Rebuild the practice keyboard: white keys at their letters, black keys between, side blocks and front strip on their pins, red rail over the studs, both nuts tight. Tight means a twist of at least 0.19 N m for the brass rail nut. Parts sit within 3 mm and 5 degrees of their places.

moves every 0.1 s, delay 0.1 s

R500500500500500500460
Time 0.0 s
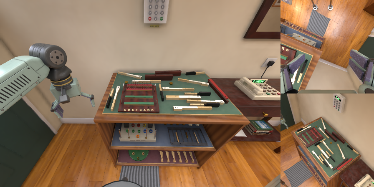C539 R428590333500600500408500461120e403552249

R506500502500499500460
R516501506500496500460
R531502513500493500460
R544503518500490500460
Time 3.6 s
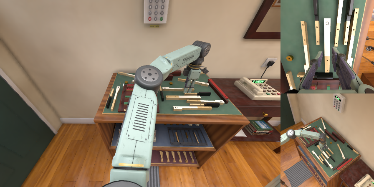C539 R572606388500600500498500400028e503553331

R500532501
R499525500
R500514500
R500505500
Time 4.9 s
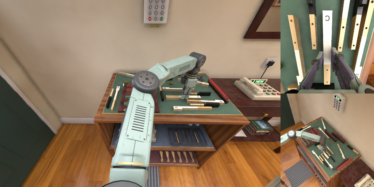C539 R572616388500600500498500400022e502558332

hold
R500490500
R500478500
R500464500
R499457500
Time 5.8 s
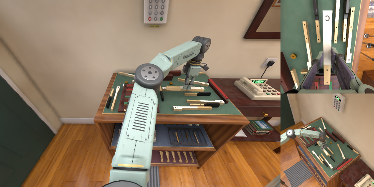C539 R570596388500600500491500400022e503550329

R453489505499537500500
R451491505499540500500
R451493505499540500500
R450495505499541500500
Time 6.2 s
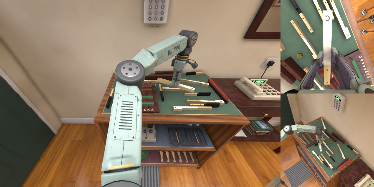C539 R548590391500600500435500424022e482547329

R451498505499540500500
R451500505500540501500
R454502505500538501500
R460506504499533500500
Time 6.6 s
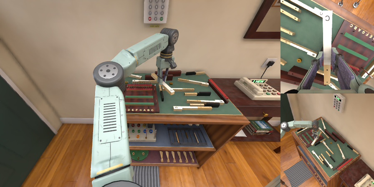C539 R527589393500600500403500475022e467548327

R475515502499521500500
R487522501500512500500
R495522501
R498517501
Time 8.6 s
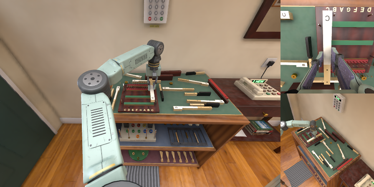C539 R517603394500600500400500502022e459555326

R500510500
R500510500
R500510500
R500508500
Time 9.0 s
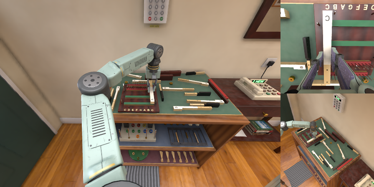C539 R517607394500600500400500502022e458557326

R500505500
R500503500
R500503500
hold
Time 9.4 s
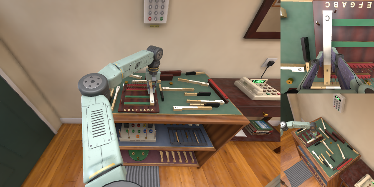C539 R517610394500600499400500502022e458558327

hold
hold
R501500500500500500515
R500500500500500500506
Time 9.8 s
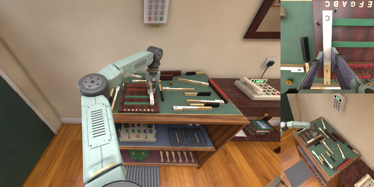C539 R517610394500600500400500502022e458558327

R500500500
hold
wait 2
R499493500
R494485499
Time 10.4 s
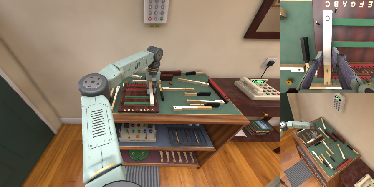C539 R517610394500600499400500502028e458557327

R479483498
R462486498500500500494
R449488498
R444489496
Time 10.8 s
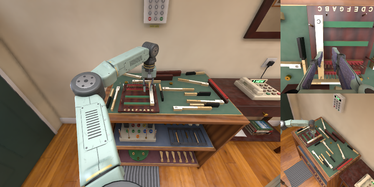C539 R505603394500600500400500502026e449554322

R442490496
R441491497
R439493497
R441495496
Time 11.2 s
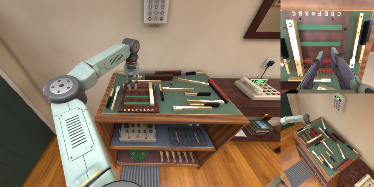C539 R480599392500600500400500503022e436553313

R447497496500501500500
R455500497
R470505498
R486510499
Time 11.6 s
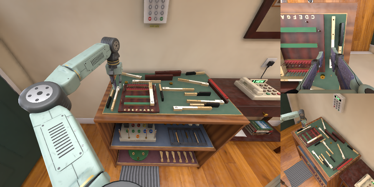C539 R458598391501600500400501503022e428554307

R496508500
hold
hold
R500500500
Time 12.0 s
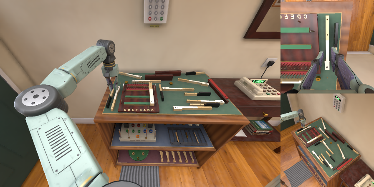C539 R456601391500600500400500503022e428555306

hold
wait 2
R500510500
R500522500
R500531500
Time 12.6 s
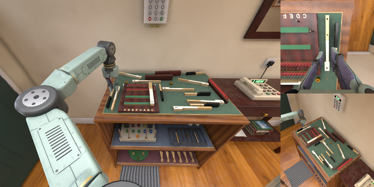C539 R456605391500600500400500503022e427557306

R500532500
R500524499
R500515499
R500506500
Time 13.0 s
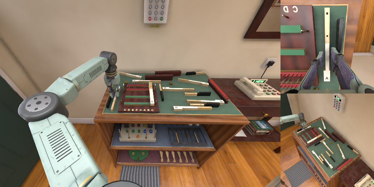C539 R456616391500600500400500503022e425562306

hold
hold
R500499500500499501478
hold
R500500500500500500500
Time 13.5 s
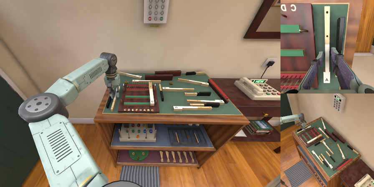C539 R456616391500600500400500503022e425563306

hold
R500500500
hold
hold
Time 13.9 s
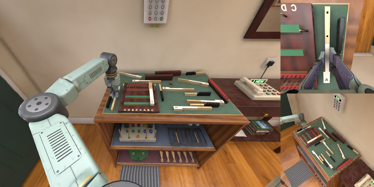C539 R456616391500600500400500503012e425562306

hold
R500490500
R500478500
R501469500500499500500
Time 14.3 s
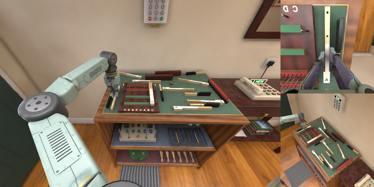C539 R456612391500600500400500503012e426560306

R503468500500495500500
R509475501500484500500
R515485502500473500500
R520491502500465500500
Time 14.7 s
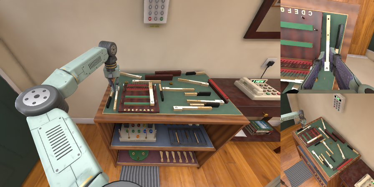C539 R460601391500600500402500480010e429554307

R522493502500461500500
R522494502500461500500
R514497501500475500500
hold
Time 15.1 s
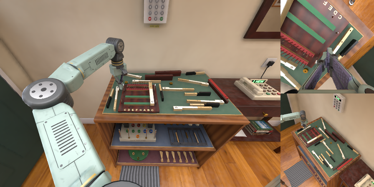C539 R468599392499600500424500435000e433551309

hold
R500500500500500500522
hold
hold
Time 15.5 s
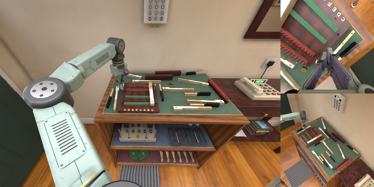C539 R468599392499600500425500434005e433551309

hold
hold
hold
hold
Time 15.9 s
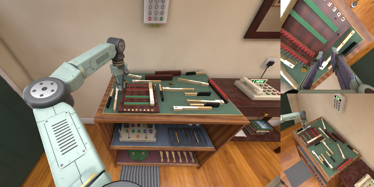C539 R468599392499600500424500434022e433551310

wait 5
R497500500500506500500
R492500499500513500500
R486500498500522500500
R482500498500530500500
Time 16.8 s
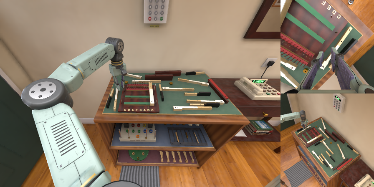C539 R465599391499600500416500445022e432552309

R481500498500533500500
R483501498500531500500
R488504499499520500500
R494507500499510500500
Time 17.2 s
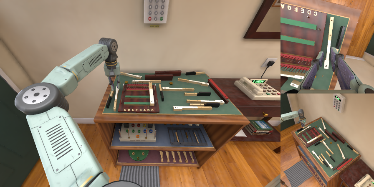C539 R458599391500600500401500488022e429554307

R498505500500504500500
R499502500
hold
hold
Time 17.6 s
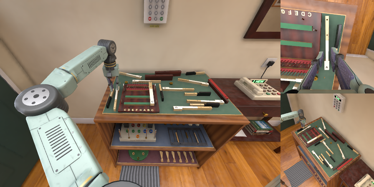C539 R457601391500600500400500493022e428555306

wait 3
R500510500
R501522500
R500530500
R500532500
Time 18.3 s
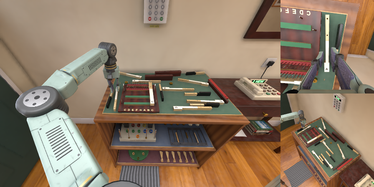C539 R457607391500600500400500493022e427559306

R500525500
R500515500
R500506500
hold
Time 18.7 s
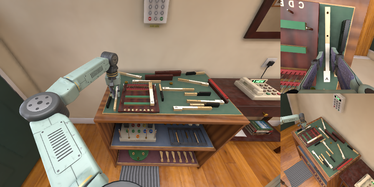C539 R457616391500600500400500493022e426563306

hold
R500499500500500500478
hold
hold
hold
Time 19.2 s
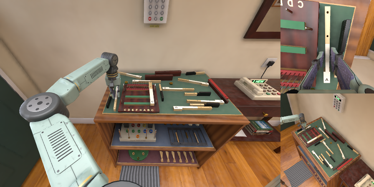C539 R457616391500600500400500493014e426563306

hold
hold
hold
hold
R500490500
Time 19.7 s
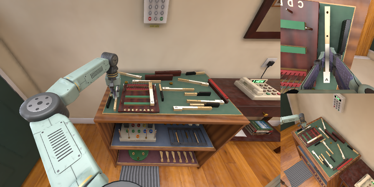C539 R457616391500600500400500493012e426563306

R500479500
R501470500500499500500
R502468500500496500500
R507474501500486500500
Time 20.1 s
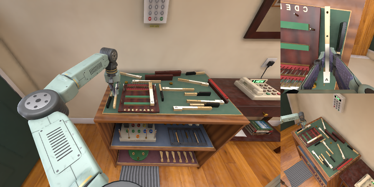C539 R457608391500600500400500492012e427559306

R514484501500475500500
R519491502500466500500
R522493502500461500500
R523493502500459499500
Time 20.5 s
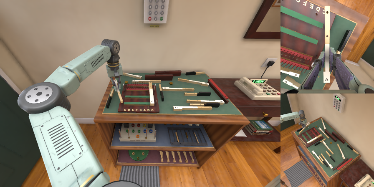C539 R462600391500600500408500460012e430554308

R524494502500459499500
R523495502500459500500
R523496502500459500500
R522497502500459500500
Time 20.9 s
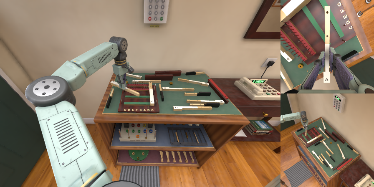C539 R474597392500600500456500410012e436549311

R522497502500459500500
R522497502500459499500
R523497502500458499500
R523498502500459500500
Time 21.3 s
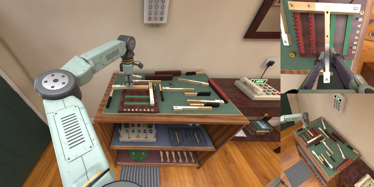C539 R482596393501600500509500400012e440547313

R523499502500459500500
R522499502500459500500e512500508
R522499502500459500500e512501508
R523501502500459500500
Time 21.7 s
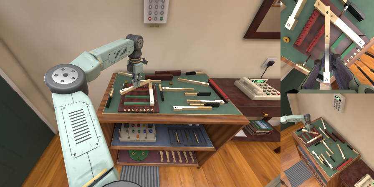C539 R494596393501600500571500430012e448545317

R522502502500460500500
R521503501500462500500e511502507
R518505501500468500500e508508508
R512508501500478500500
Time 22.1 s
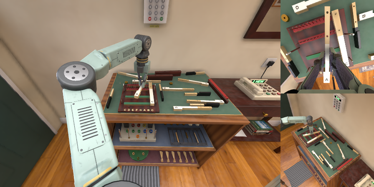C539 R502596394500600500597500475012e452544319

R506509501500488500500
R502507500500495500500
R501505500
R500502500
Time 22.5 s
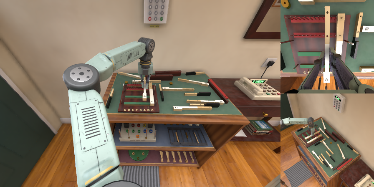C539 R506600394500600500600500497012e453546321

hold
hold
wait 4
R500501500
R500502500501500500500
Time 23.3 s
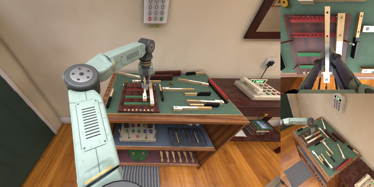C539 R506600394500600500600500497012e453546321

R500504500
R500505500
R500507500
R500507500
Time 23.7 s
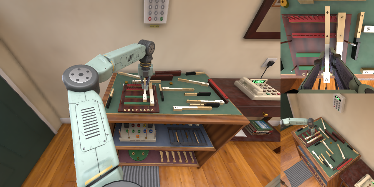C539 R506602394500600501600500497012e453547321

R500508500
R500510500
R500511500
R500510500
